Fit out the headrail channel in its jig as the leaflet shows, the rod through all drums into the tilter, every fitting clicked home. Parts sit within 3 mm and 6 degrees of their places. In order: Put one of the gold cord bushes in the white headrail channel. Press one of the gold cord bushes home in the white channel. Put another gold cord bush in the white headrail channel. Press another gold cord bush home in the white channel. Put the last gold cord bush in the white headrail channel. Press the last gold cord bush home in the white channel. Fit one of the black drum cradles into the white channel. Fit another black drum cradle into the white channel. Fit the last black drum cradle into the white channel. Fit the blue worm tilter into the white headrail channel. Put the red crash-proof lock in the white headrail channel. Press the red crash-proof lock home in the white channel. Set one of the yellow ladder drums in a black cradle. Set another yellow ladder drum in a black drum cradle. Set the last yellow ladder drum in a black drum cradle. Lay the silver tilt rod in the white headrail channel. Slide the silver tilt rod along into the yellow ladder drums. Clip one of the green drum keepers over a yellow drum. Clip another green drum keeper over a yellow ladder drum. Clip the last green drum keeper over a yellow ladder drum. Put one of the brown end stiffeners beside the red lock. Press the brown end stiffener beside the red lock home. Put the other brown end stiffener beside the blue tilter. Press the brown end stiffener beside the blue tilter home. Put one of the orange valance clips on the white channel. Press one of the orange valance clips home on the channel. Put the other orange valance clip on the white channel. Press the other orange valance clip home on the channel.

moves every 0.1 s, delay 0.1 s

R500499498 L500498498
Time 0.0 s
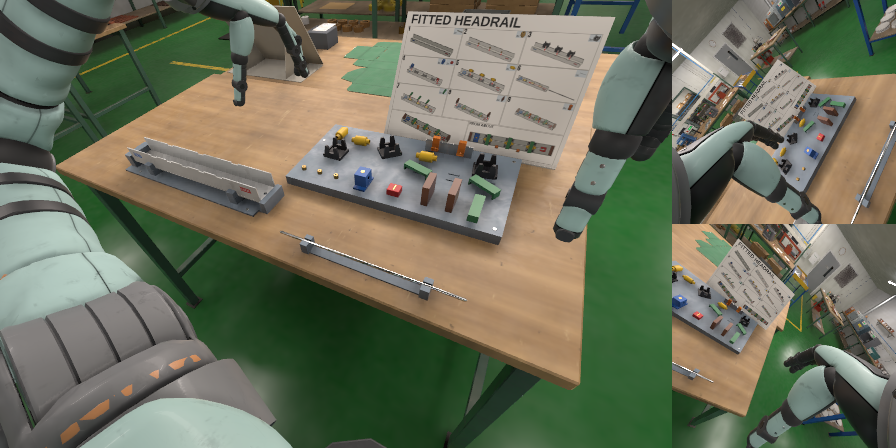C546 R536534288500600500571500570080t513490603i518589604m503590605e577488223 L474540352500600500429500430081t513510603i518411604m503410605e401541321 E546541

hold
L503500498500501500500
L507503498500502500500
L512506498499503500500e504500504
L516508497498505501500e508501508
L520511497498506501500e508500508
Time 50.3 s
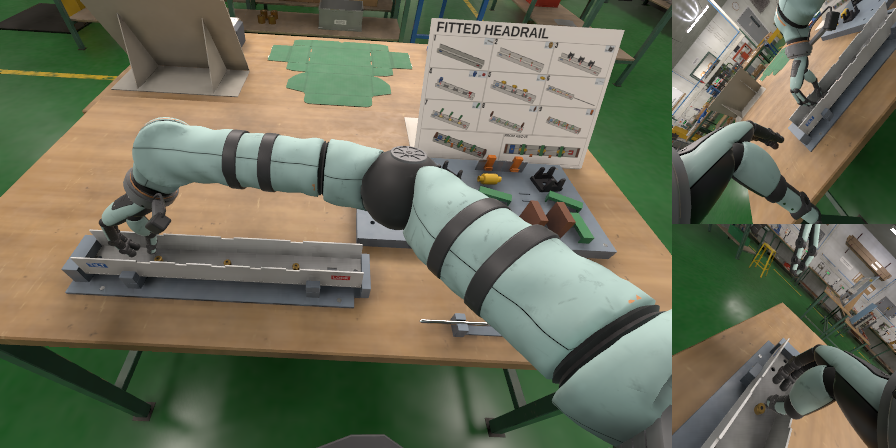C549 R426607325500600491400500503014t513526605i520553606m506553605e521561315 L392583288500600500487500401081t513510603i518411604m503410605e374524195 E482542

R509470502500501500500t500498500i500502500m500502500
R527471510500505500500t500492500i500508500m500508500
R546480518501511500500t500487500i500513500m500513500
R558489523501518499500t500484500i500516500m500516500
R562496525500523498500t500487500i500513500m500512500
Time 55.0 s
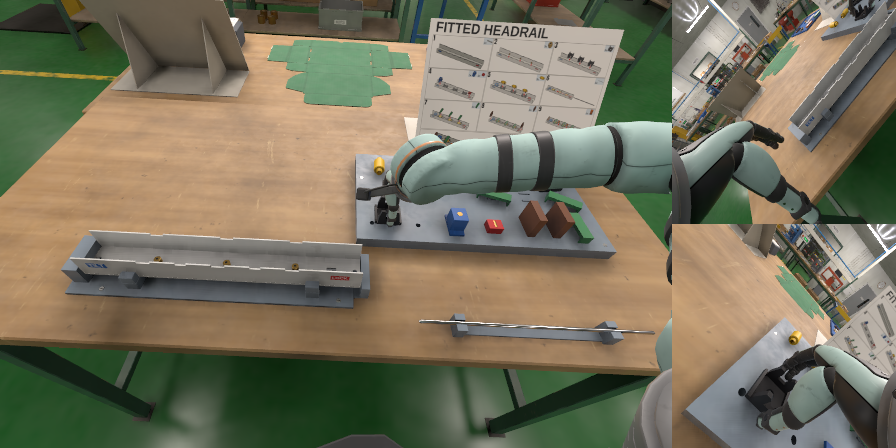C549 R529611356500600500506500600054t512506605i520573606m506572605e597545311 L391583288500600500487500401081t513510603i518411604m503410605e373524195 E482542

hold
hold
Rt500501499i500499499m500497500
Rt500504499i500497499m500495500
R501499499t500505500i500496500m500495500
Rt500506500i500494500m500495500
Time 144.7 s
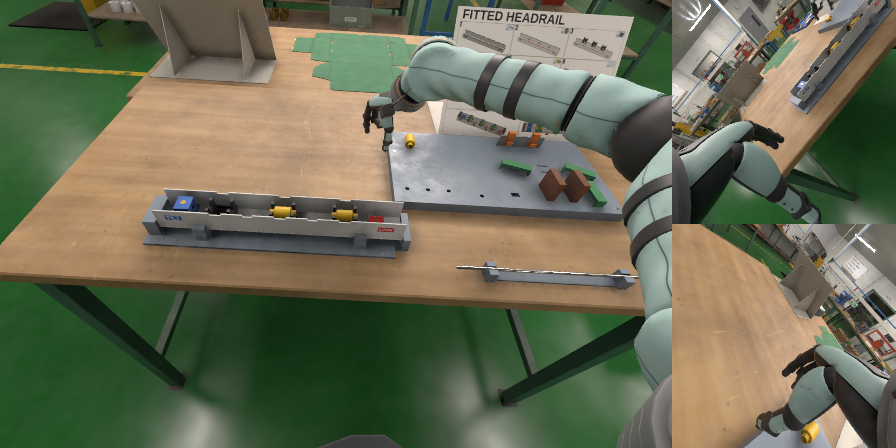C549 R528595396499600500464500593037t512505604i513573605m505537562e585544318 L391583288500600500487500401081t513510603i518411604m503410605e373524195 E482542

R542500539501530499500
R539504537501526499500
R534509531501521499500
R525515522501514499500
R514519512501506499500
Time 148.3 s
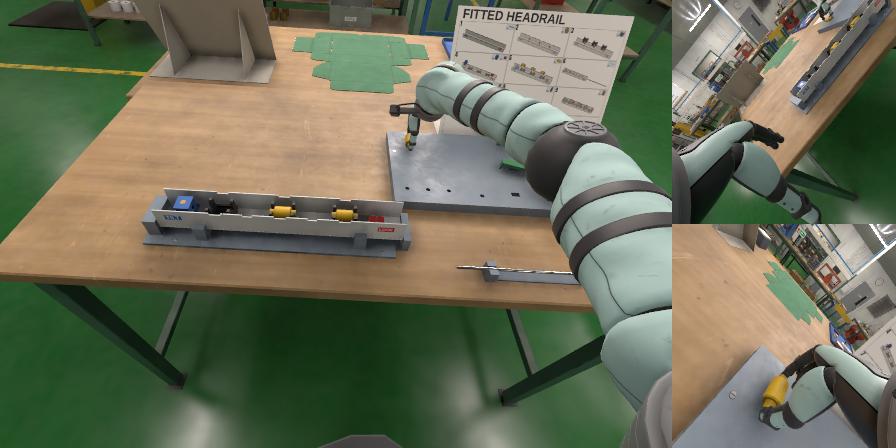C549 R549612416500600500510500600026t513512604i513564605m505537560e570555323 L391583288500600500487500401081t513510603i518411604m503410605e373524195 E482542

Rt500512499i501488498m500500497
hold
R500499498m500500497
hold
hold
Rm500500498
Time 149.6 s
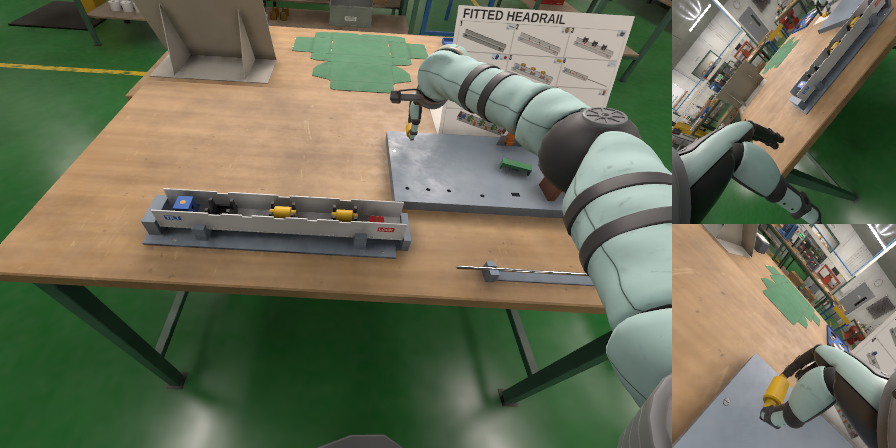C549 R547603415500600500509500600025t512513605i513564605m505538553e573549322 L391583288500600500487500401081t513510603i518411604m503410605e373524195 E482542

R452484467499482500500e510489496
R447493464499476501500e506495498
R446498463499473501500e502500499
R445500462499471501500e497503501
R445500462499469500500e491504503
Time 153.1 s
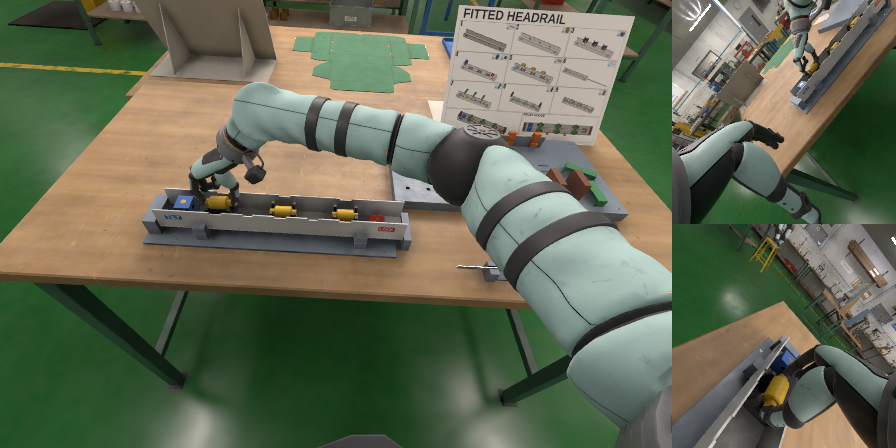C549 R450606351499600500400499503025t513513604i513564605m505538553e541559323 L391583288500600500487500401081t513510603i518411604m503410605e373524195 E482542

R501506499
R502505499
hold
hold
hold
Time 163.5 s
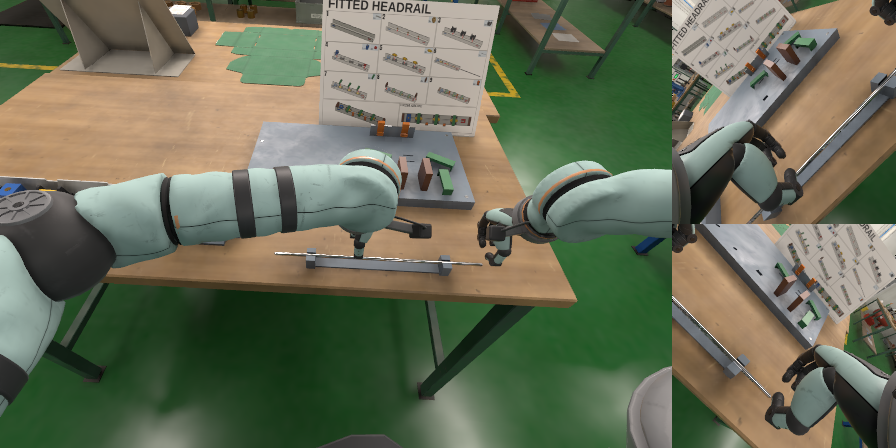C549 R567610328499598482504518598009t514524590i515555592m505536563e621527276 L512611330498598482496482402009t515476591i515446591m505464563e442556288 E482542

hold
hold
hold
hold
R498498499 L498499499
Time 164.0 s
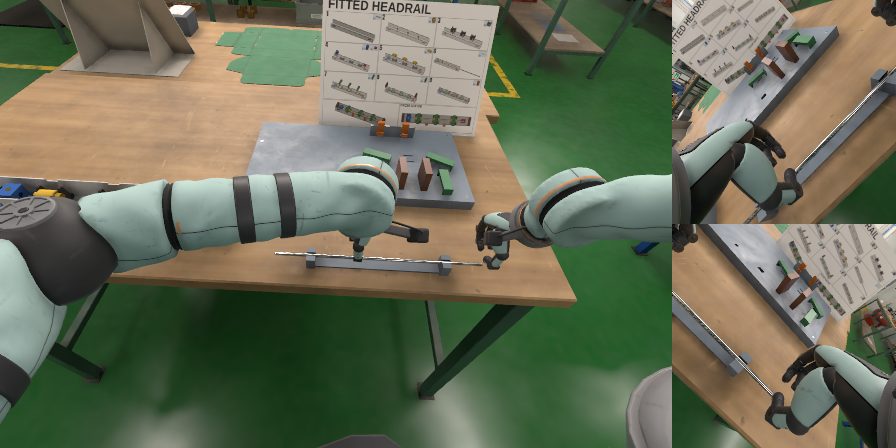C549 R567611328499598482504518598009t514524590i515555592m505536563e621528276 L512611330499599483496483402009t515476591i515446591m505464563e441557288 E482542

R498498499 L497499498
R498498499
hold
hold
R501505499 L499505499
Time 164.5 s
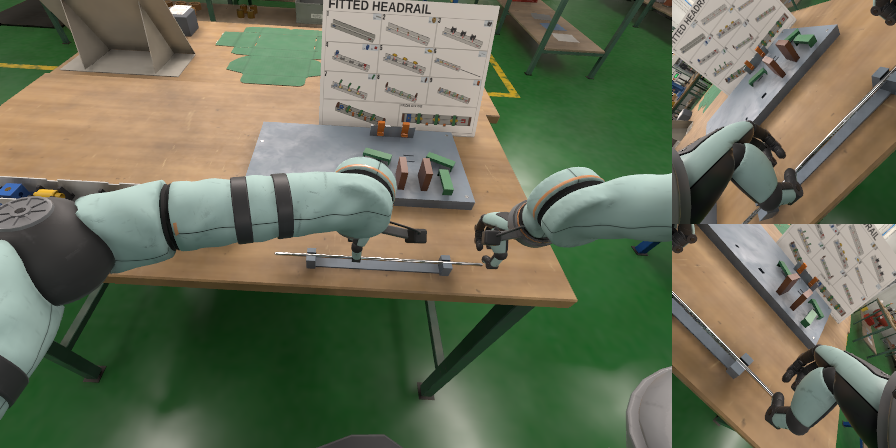C549 R566611328499598482504518598009t514524590i515555592m505536563e621528276 L512611330499599483496483402009t515476591i515446591m505464563e441557288 E482542

R502512499 L499511499
R501513499500501500500 L499512499
R500510499 L500509499
R500507498 L500507498
R499505498 L499505498
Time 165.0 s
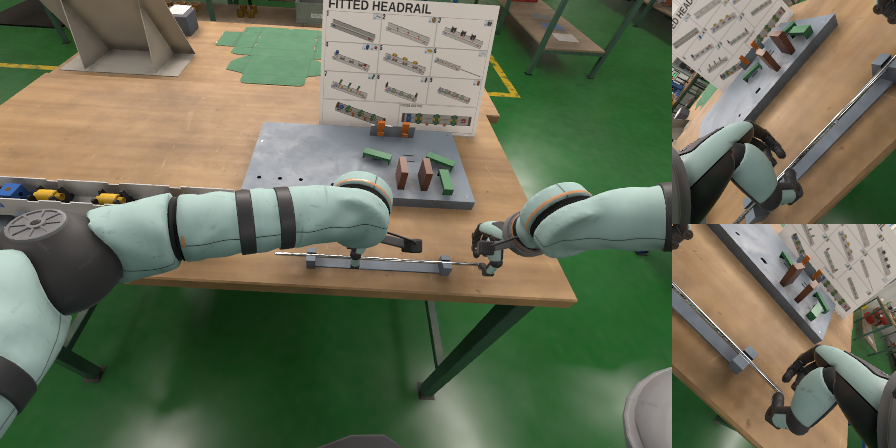C549 R567617328499598482504518598009t514524590i515555592m505536563e621530279 L512617330499598483496483402009t515476591i515446591m505464563e441561287 E482542

L499502498
hold
hold
R500499499t500503500i500497500 Lt500497500i500502501
Rt500505500i500495500 Lt500495500i500504501
Li500505500
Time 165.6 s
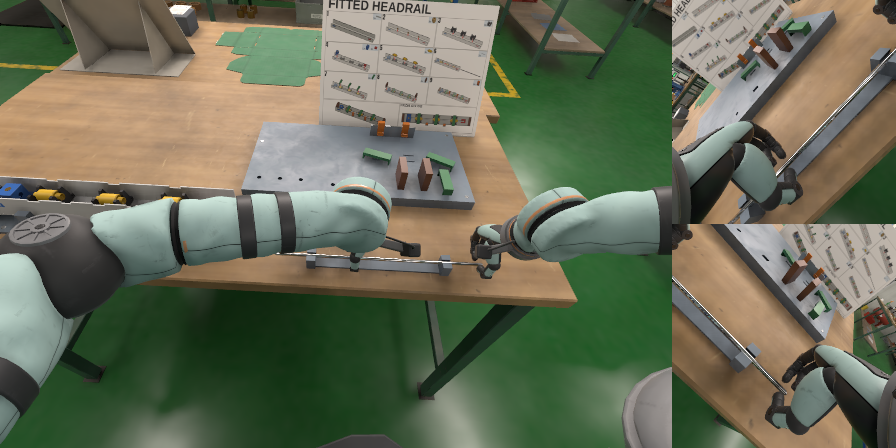C549 R567618328499598482504518598005t514527590i515552592m505536563e620531280 L512618330499599483496483402006t515474591i515447592m505464563e441561287 E482542

Ri501495500 Li501506500
Ri501495500 Li501506500
Rt500501500i501495500 Lt500499500i501505500
R499498499t500502500i500495500 Lt500497500i501505499
Rt500503500i500496499 Lt500496500i500504499
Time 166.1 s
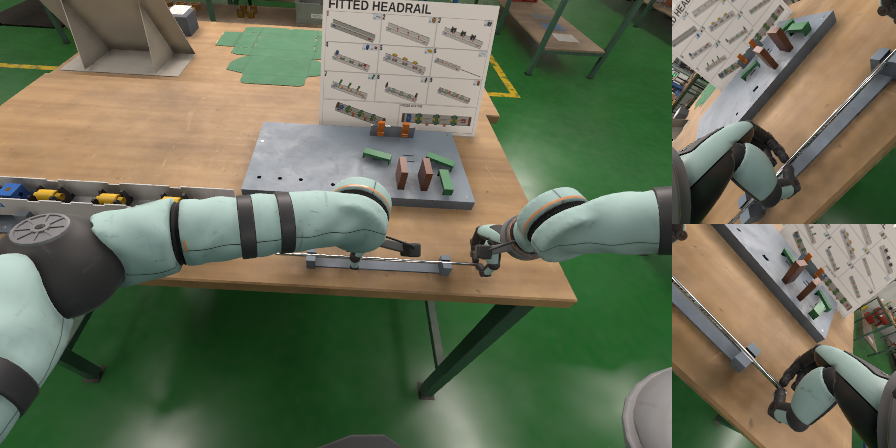C549 R567618328499598482504518598000t514530591i516545592m505536562e620531280 L512618330499599483496483402000t515470591i516455592m505464563e441561287 E482542

Rt500501500i500500499 Lt500500499i500501499
Rt501501499i501498498m500500499 Lt500498498i500503498m500500499
Rt501504497i501495497m500500498 Lt501496497i501505497m500500497
Rt501505497i501493497m500500497 Lt501495497i501506496
Ri501494497m500500497 Lm500500497
Rt500505498m500500497 Lt500494498i501506497m500500497
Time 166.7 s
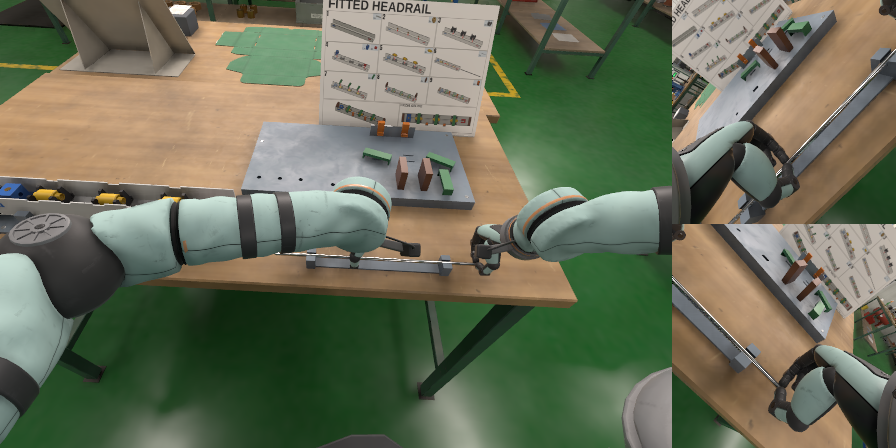C549 R567618328499598482504518598000t515531590i516544591m505536560e620531279 L512618330499599483496483402000t515469590i516456591m505463560e441561287 E482542

Rm500500497
Lm500500497
Rm500500497
hold
Lm500500498
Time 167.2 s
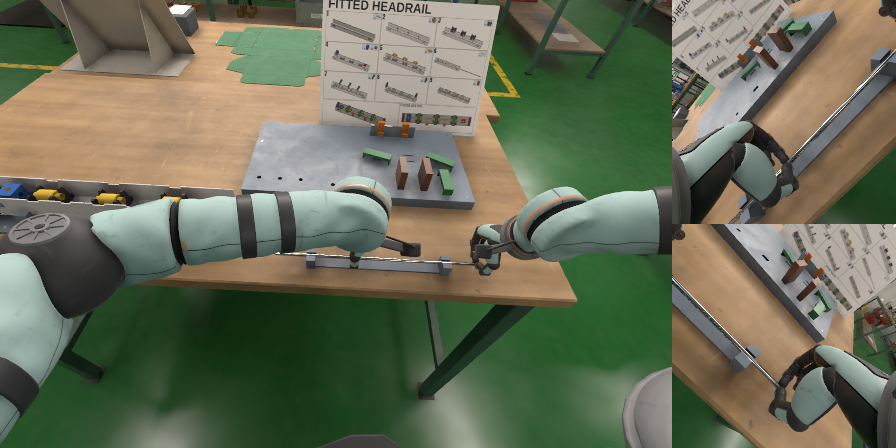C549 R567618328499598482504518598000t515531590i516544592m505537556e620531279 L512618330499599483496483402000t515469590i516456592m505463556e441561287 E482542

R499498498m500500498
L500499498
Lm500499498
Rm500501499
R500498498
hold
R499492498 L500492498
R499482498 L499482499
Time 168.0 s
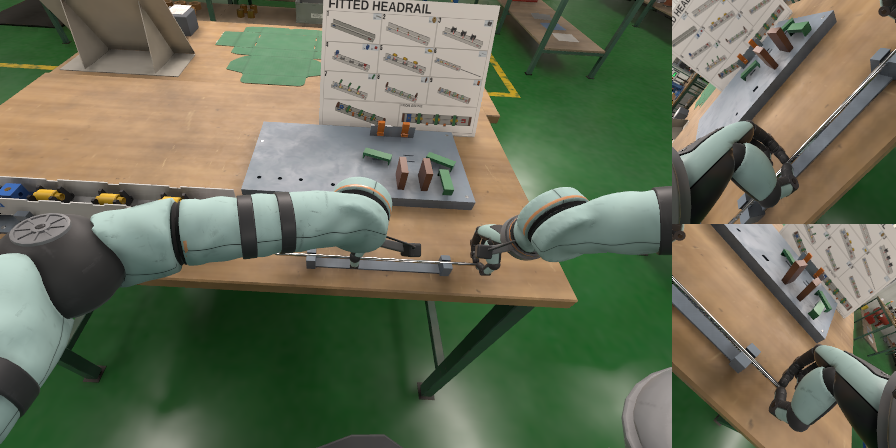C549 R567618328499598482504518598000t515531590i516544592m505537553e621530279 L512618330499598483496483402000t514469590i516456592m505462553e442561287 E482542

R493477507 L493477507
R483479523 L483478522
R474485535e487510532 L474485535
R469493539e481513539 L469494539
R463499534e476514541 L463499534
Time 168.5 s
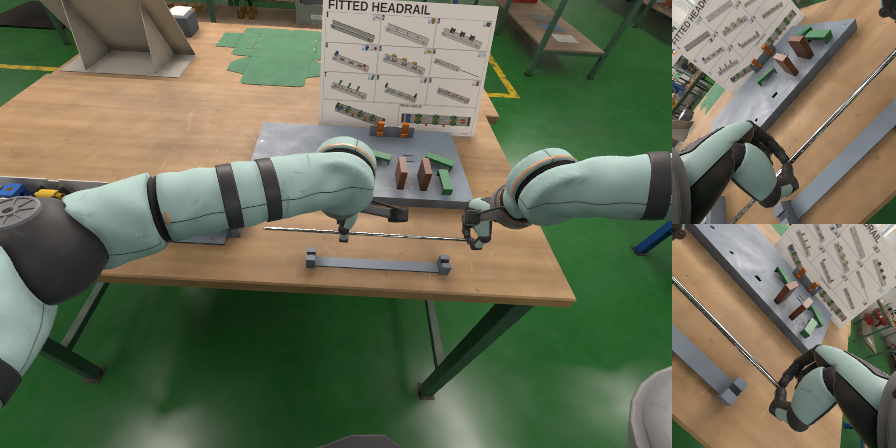C549 R560609338499598482504518598000t515531590i516544592m505538553e617531286 L505609340499598483496483402000t514469590i516456592m505462553e438557289 E482542

R456501524 L457500524
R453501513 L453501512
R453501504 L453502504
R459501500 L459501501
R469501500 L469501500
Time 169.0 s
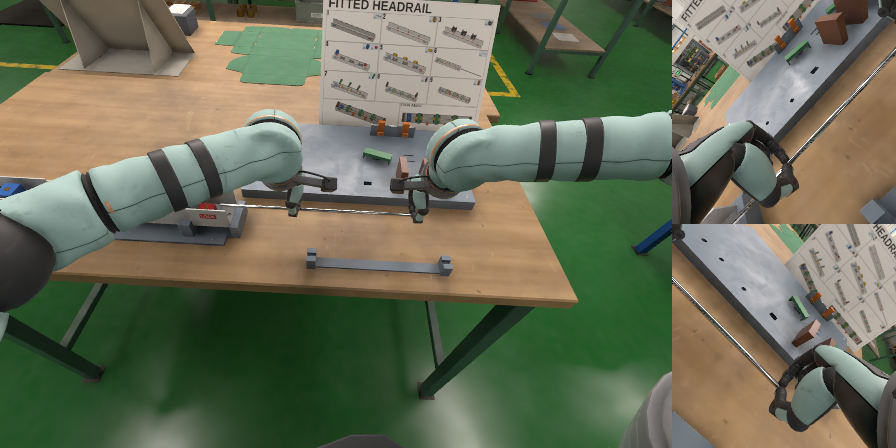C549 R535610349499598481504519598000t515531590i516544592m505538553e600540308 L480610351499599483496483402000t514469590i516456592m505462553e422559285 E482542

R482501499501499500500 L482500499
R493500499 L493498499
hold
hold
hold
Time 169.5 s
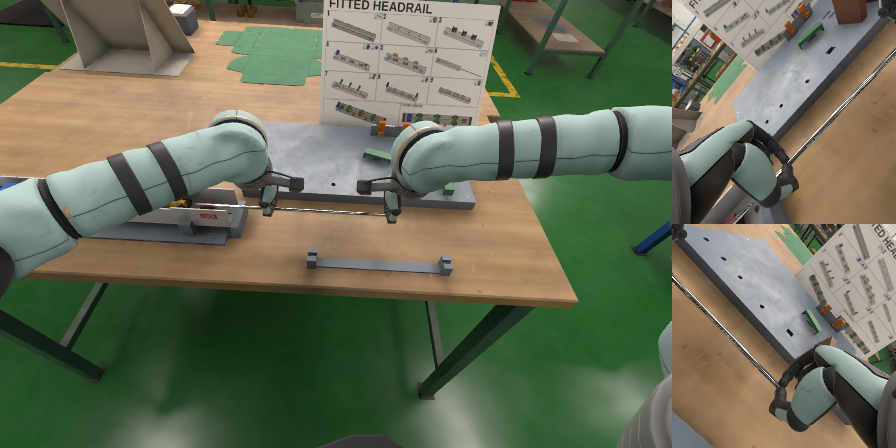C549 R528611350499598482504518598000t515531590i516544592m505538553e596541311 L473611352499599483496483402000t514469590i516456592m505462553e419559284 E482542

R495499499 L495499499
R492500499 L492500499
R491499499 L491500499
R491498499 L492499499
R492498499 L492498498
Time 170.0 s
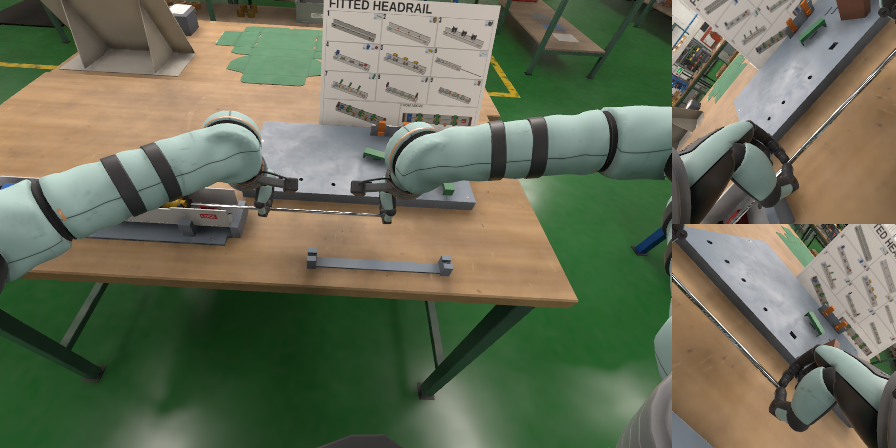C549 R525612350500598482504518598000t515531590i516544592m505538553e593542313 L470612352499599483496483402000t514469590i516456592m505462553e417560283 E482542

R492498499t502505497 L492498498
R490498499 L490498499
R488499499 L489498499
R486499499 L487498499
R486498499 L486498499
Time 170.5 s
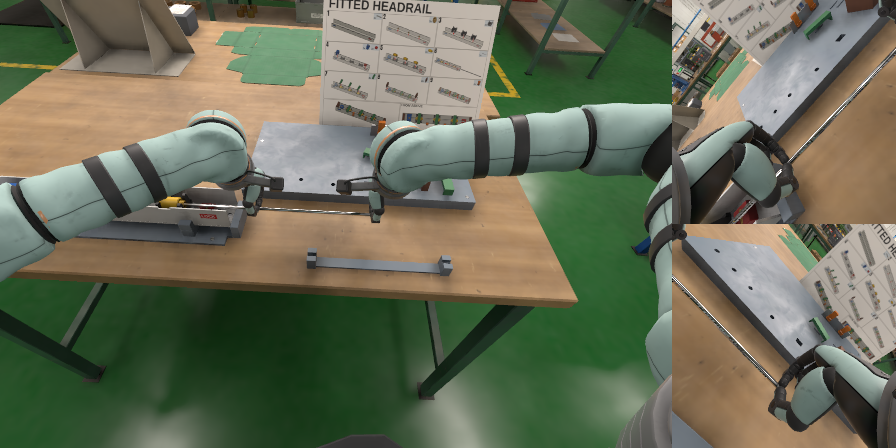C549 R521612350500598482504518598000t515531590i516544592m505538553e590542315 L466611352499599483496483402000t514469590i516456592m505462553e414560282 E482542

R491498499 L491498499
hold
hold
hold
hold
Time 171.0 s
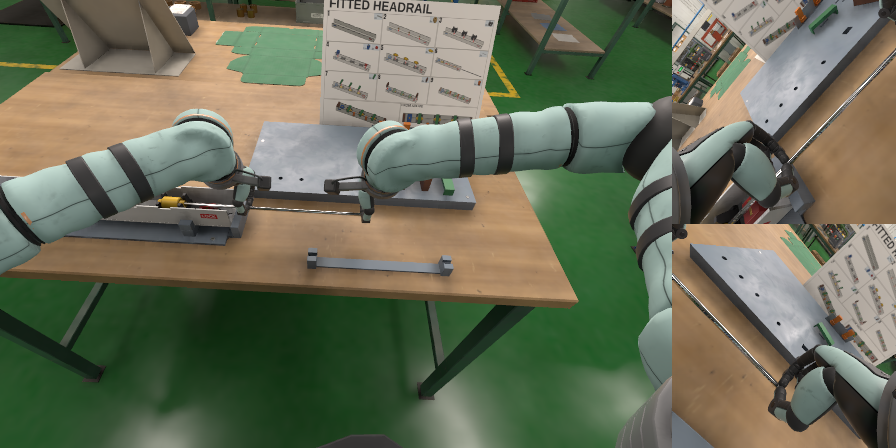C549 R517612350499598482504518598000t515531590i516544592m505538553e587543317 L462611352499599483496483402000t514469590i516456592m505462553e411560281 E482542

Lt501496498i501505497
Lt500499499i500502499
Lt500501500i500499500
Lt500501500
Lt500502500i500498500
Lt500503500i500497500
Lt500506500i499493500m500500501
Lt500507501i499490500m500501505
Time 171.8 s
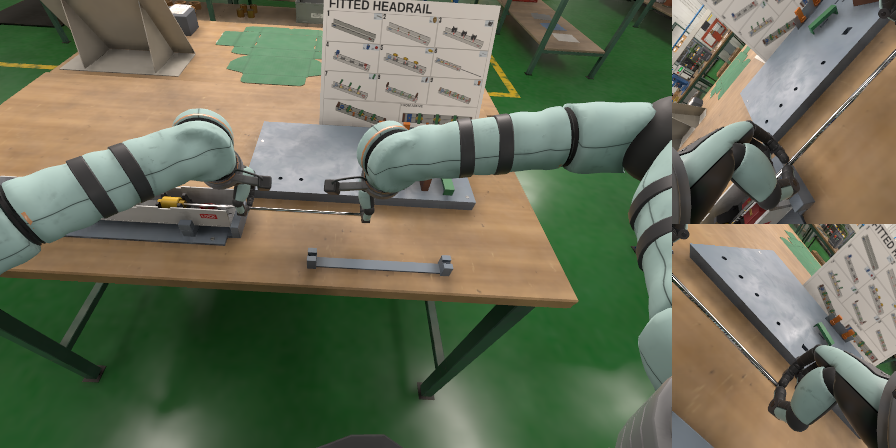C549 R517612350499598482504518598000t516531590i516544592m505538553e587543317 L462611352499599483496483402002t514472590i516453592m505462553e411560281 E482542

Lt500504500m500502506
Lm500501506
L499497498m500500505
L499487498
L499475498i500500499
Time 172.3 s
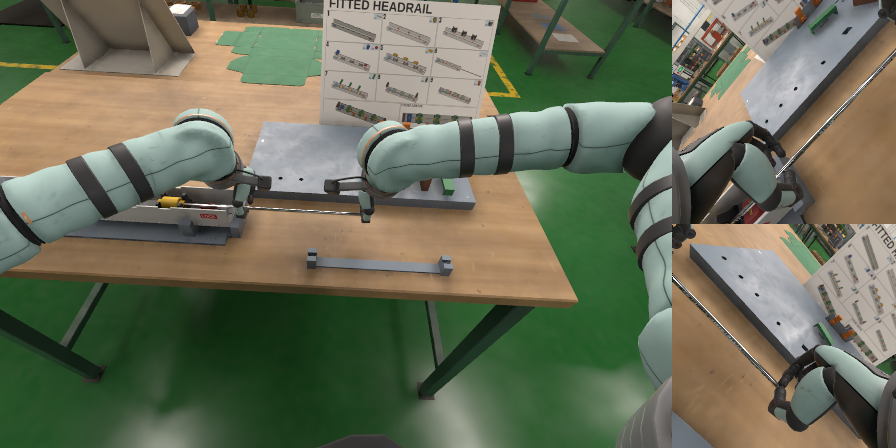C549 R517612350499598482504518598000t516531590i516544592m505538553e587543317 L462610352499599483496483402011t514477590i515444592m505464561e411559281 E482542

L495463495
R498498499 L489457488t500503500i499498500
R491497499 L474464475t500509501i499492500
R483497499 L460475464501501499500t498511500i498487500
R474497499 L453485458503501499500t499514505i499484506
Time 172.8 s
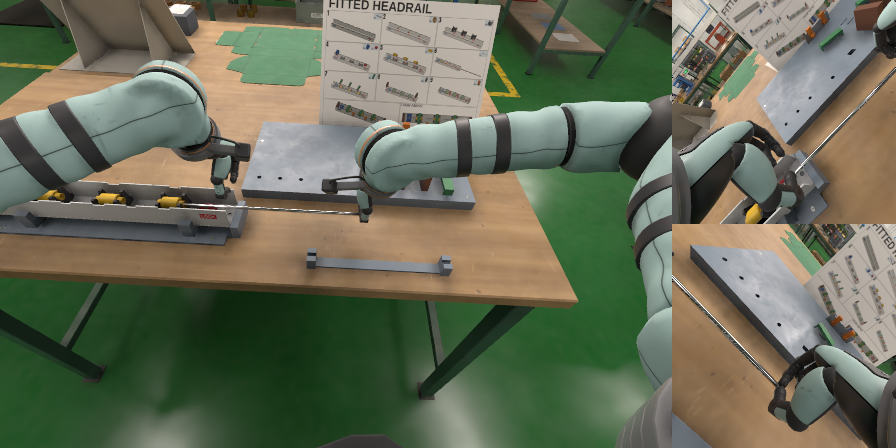C549 R514611350499598482504518598000t516531590i516544592m505538553e583543318 L453592344499599484496484401019t514482591i514439592m505464562e396549273 E482542

R469498499 L452491456503501500500t499515510i499483512
R468498500 L452493455502502500500t502514512i500489511
R471498500 L453493455502502500500t500508507
R478499499 L453493456502502500500i500500502
R485498499 L453493455503502499500t499501501
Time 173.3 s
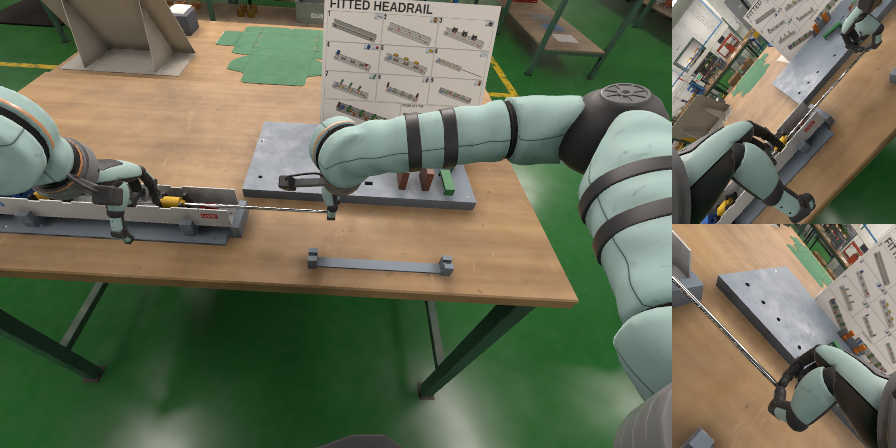C549 R499611351500598482504518598000t516531590i516544592m505538553e570545323 L428588321499600492493492401047t513501603i513419604m505464562e374546243 E482542

R488498499 L453493455503502499500
R488498500 L453493456502502500500
R484499500 L454494457502502500500
R480499500 L456494459502502500500
R476499501 L462494464501502500500
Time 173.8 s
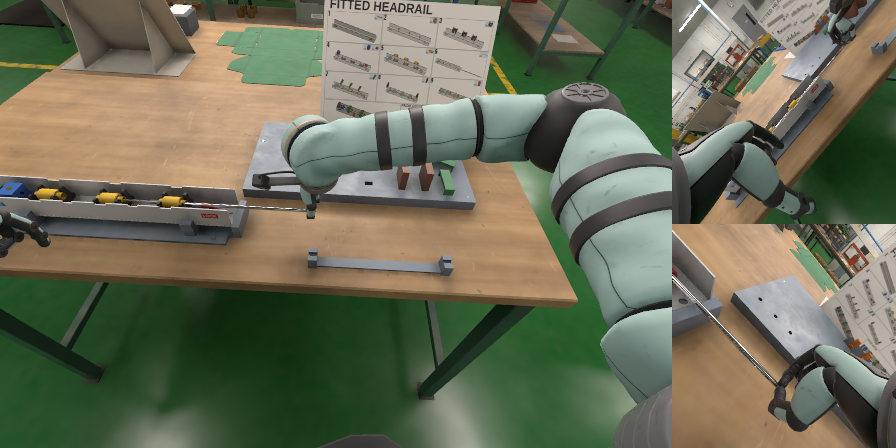C549 R490611351500598482504518598000t516531590i516544592m505538553e561546324 L402585298500600498489498401048t513502604i512420605m505464562e369532205 E482542

R472498501 L470494471501501500500
R470498501t500505497 L483496484
R471499501 L495498495
R475499501
R480498500
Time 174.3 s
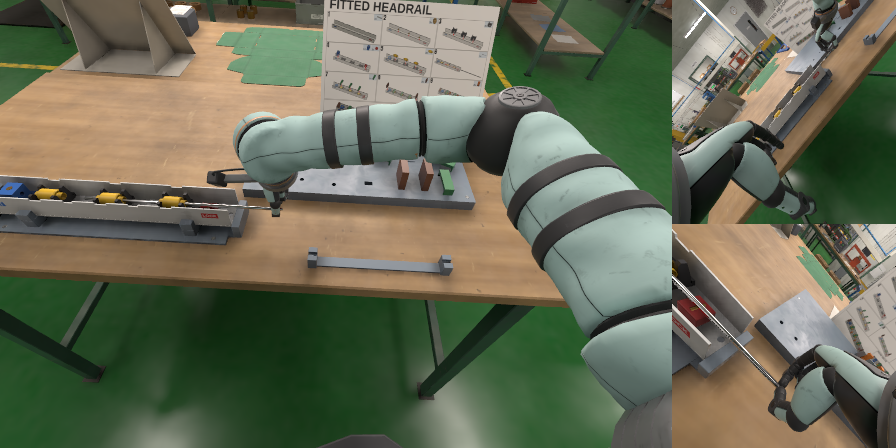C549 R474612352500598482504518598000t515531590i516544592m505538553e545548324 L391584288500600500487500401048t513502604i512420605m505464562e374523195 E482542

R485498499
R488498499
R490498499
R491499500
R490499500
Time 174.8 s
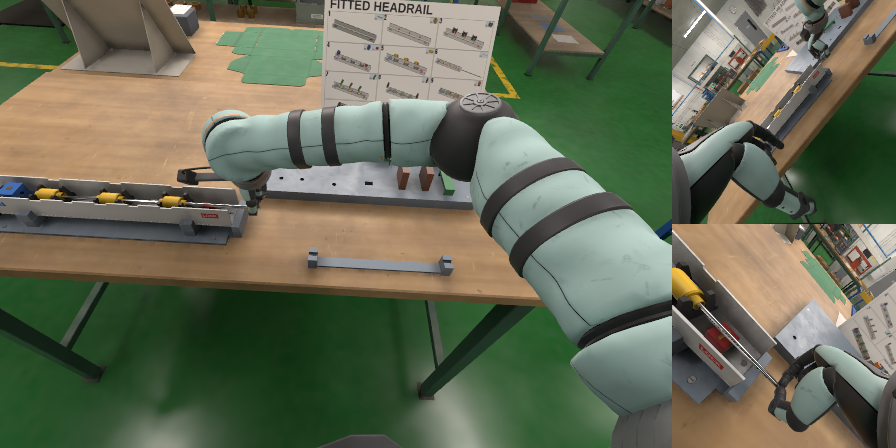C549 R466611352500598482504518598000t515531590i516544591m505538553e537549323 L391583288500600500487500401048t513502604i512420605m505464562e374523195 E482542

R490498500
R494498499
hold
hold
hold
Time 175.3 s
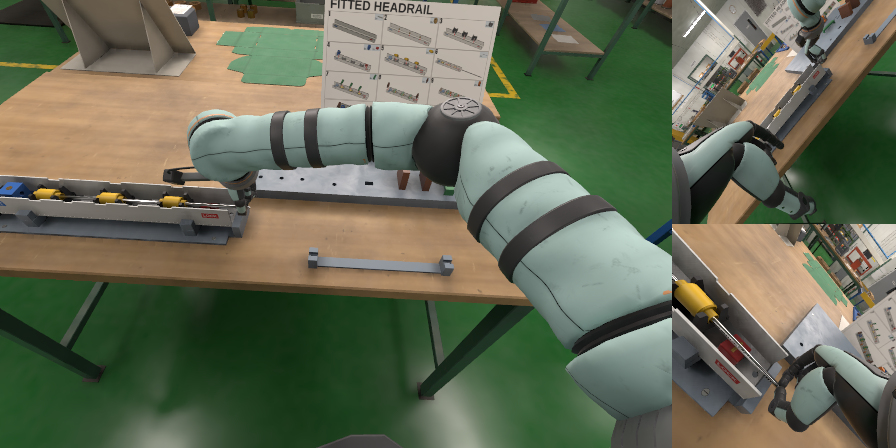C549 R462612352500598482504518598000t515531590i516544591m505538553e534550322 L391584288500600500487500401048t513502604i512420605m505464562e374523195 E482542

hold
hold
R503498500 L502498500
hold
R502498500
L502498499
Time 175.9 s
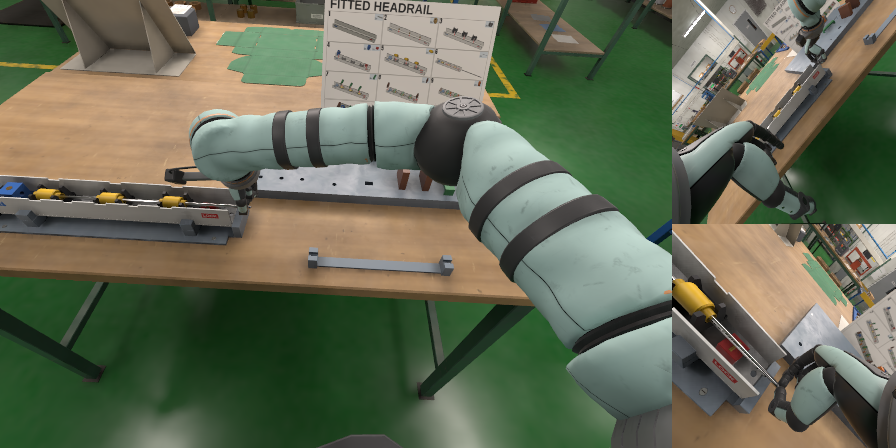C549 R462611353500598482504518598000t515531590i516544592m505538553e535550322 L391583288500600500487500401048t513502604i512420605m505464562e374524195 E482542

hold
Rt500504498i501495498
Rt500502499i500498499
Rt500499500i500501500
Rt500499500i500502500
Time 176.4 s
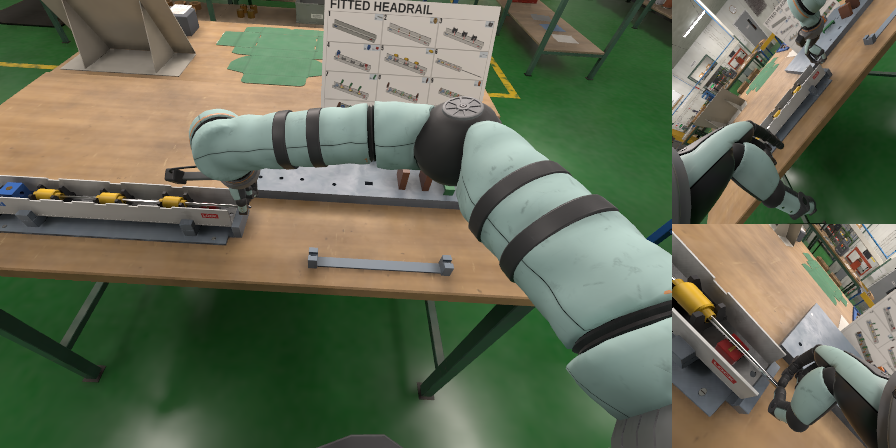C549 R462611353500598482504518598000t515530590i517544592m505538553e535550322 L391583288500600500487500401048t513502604i512420605m505464562e374524195 E482542

Rt500498500i500502500
Rt500497500i499502500
Rt500495500i499506500m500500501
Rt500493501i499509500m500499505
Rt500496501i499508500m500498506
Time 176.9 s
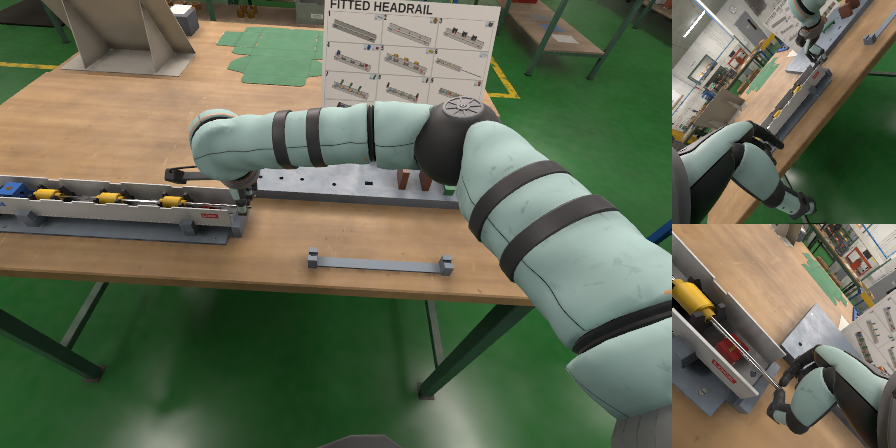C549 R462611353500598482504518598003t515527590i516548592m505538553e535550322 L391583288500600500487500401048t513502604i512420605m505464562e374524195 E482542

Rt499498500m500499506
Rm500500505
R501494499
R501487499
R501478499
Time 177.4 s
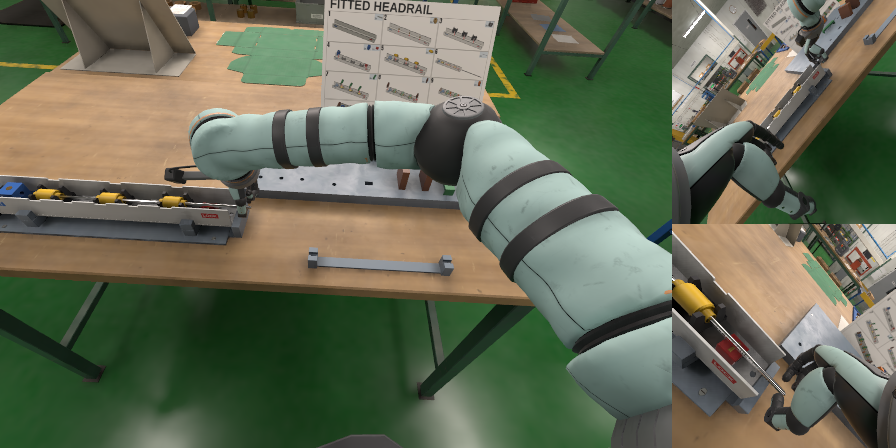C549 R462610353500598482504518598010t514523590i515556592m505536562e535548322 L391583288500600500487500401048t513502604i512420605m505464562e374524195 E482542

R502473499
R502480499
hold
hold
hold
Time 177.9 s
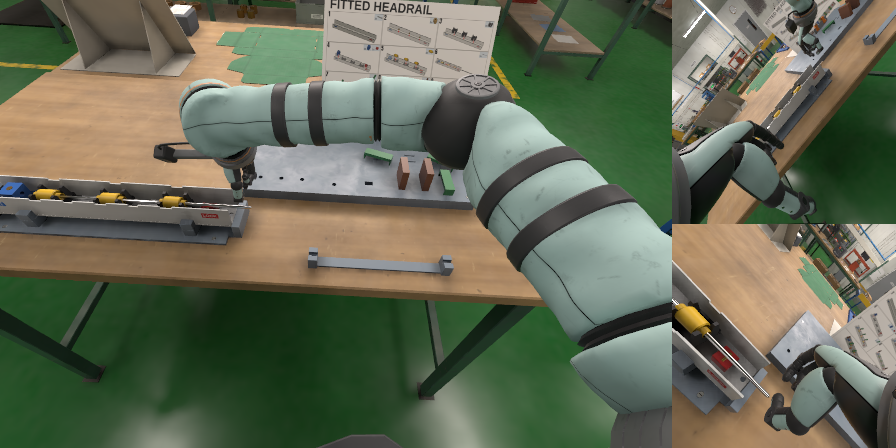C549 R462602353500598482504518598010t514523590i515556592m505536562e535544322 L391583288500600500487500401048t513502604i512420605m505464562e374524195 E482542

Rt500500501i499501501m500500501
R501498499t500495507i499507508m499501509
Rt500484513i501519513m499510527
Rt501476512i504527510m499534539
Rt500473506i505523504m500545533
Rt499481501i504513500m501541515
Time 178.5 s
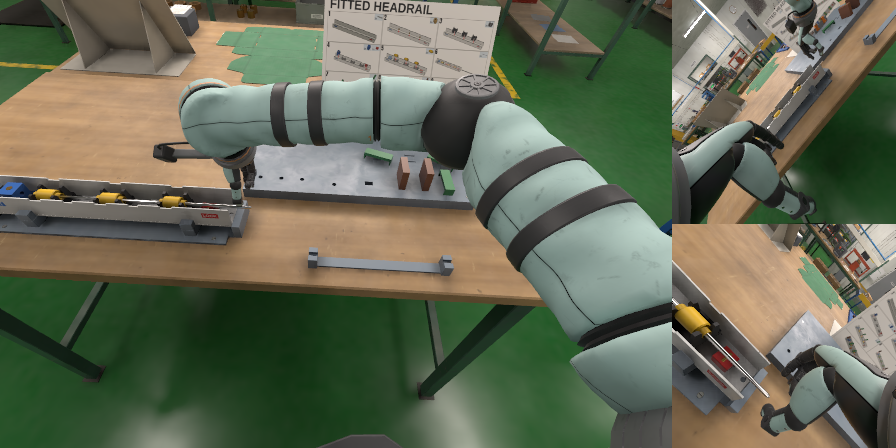C549 R462602353500598482504518598051t515504604i516580605m504555598e535544322 L391583288500600500487500401048t513502604i512420605m505464562e374524195 E482542

Rt498491499i503505499m501525502
Rt499497499
hold
hold
R507499499501486501500t499509501i500496500m500495500
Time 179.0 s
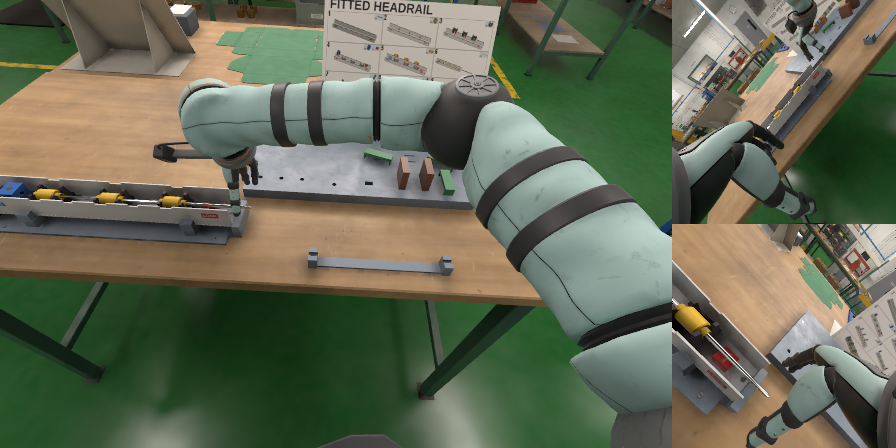C549 R462602353500598482504518598080t513490603i520587605m505589605e535544322 L391583288500600500487500401048t513502604i512420605m505464562e374524195 E482542

R513499499503471503500i500496500m500490500
R514499499503467504500t500508501i500498500m500495500e536509506
R513499499503467503500t500503500i500501499m500495500
R511499498503467503500i500503498
R510499498502466503500
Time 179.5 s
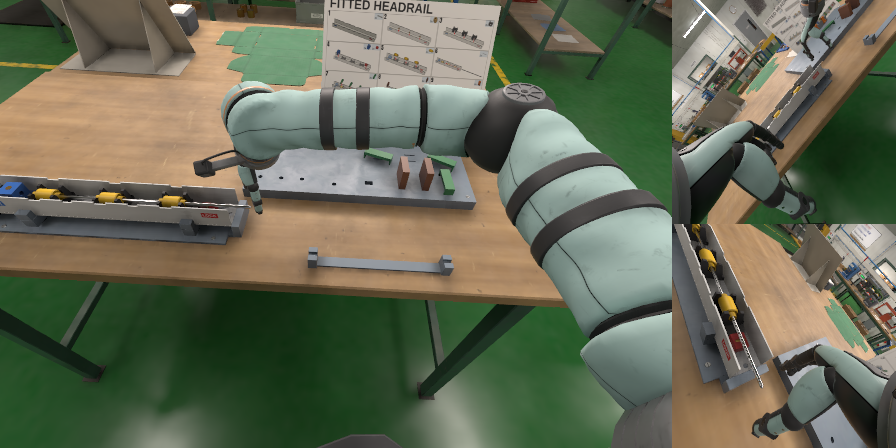C549 R468602353503599489452512587068t513500604i519579607m505581605e553549325 L391583288500600500487500401048t513502604i512420605m505464562e373523195 E482542

R510499499502466503500t500507501m500497500
R511500499503467503500t500501500i501506498m500499500
R512500499503467503500t500499500i501503498
R512499498502466503500i501503498
R513499498502466503500i500502498
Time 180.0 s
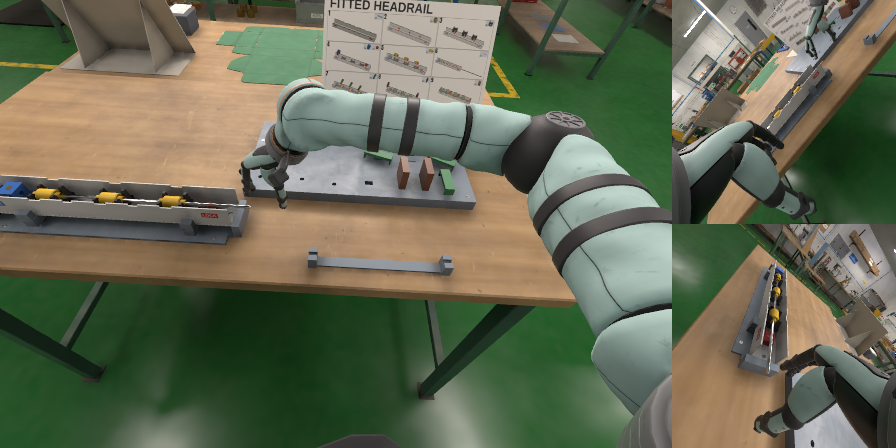C549 R473602352503600496408504540065t513501605i520580607m505578605e564556324 L391583288500600500487500401048t513502604i512420605m505464562e374523195 E482542

R513500499503469503500i500503498
R508500499502481502500i500503498
R503499499t500504500i500506498m500498500
R501499499500499500500t501515500i500501500m500493500
Rt501525499i500495501m500488499
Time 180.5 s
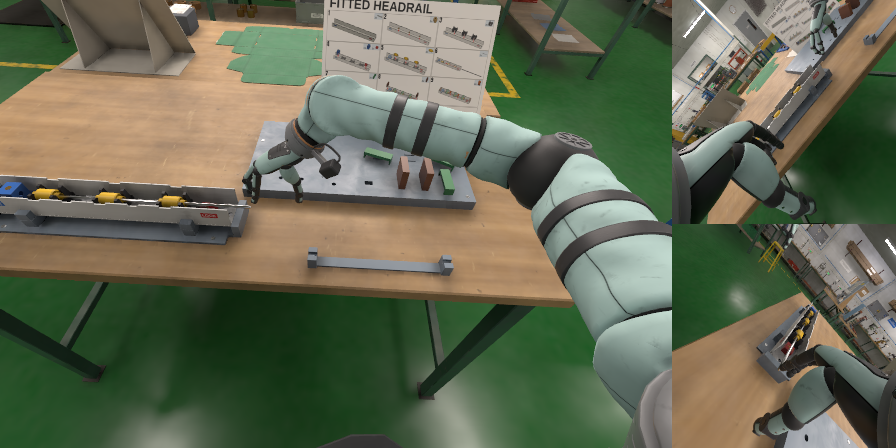C549 R477602352500600500400500504065t513501605i520579607m505578605e566560323 L391583288500600500487500401048t513502604i512420605m505464562e373523195 E482542

Rt500495499i500503498m500503500
R501500499i500504498
R500506499t499484500i500505498
R499512499i501504498
R499511500i501504498
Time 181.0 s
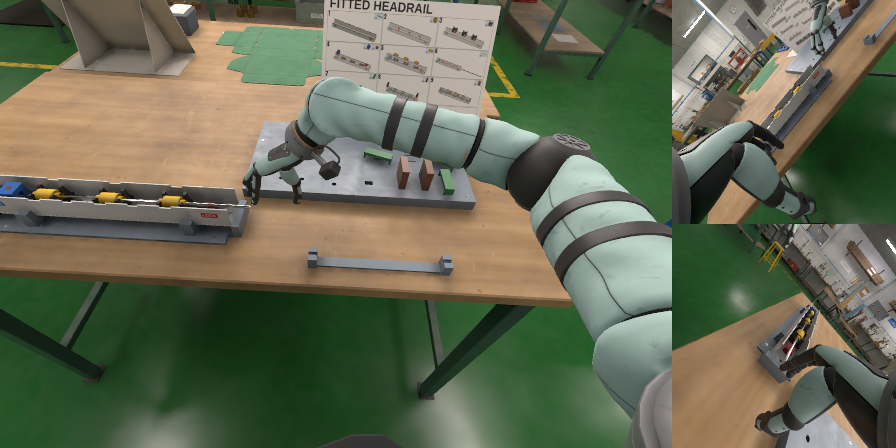C549 R476605352500600500400500504064t513501605i519579607m505578605e566561323 L391583288500600500487500401048t513502604i512420605m505464562e374523195 E482542

R498508500i501504498
R497504499t501510500i500504499m500495500
R496501499t501521499i500498500m500490499
R494499499t502529497i499492501m500486498
R492499500t500491499i500500498m500505500
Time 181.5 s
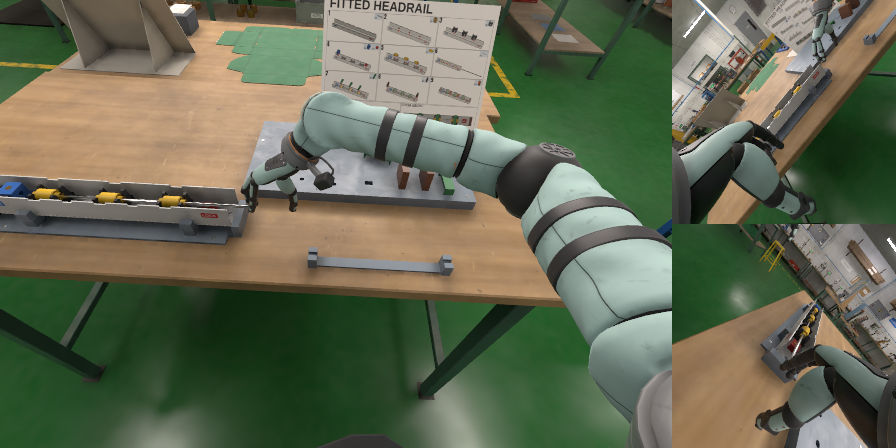C549 R474608352500600500400500504047t513514605i520577608m505571605e563563323 L391583288500600500487500401048t513502604i512420605m505464562e374523195 E482542

R489499500t499481500i500503498
R486498500i501502498
R483498500i501504498
R482498499t500497500
R484498499
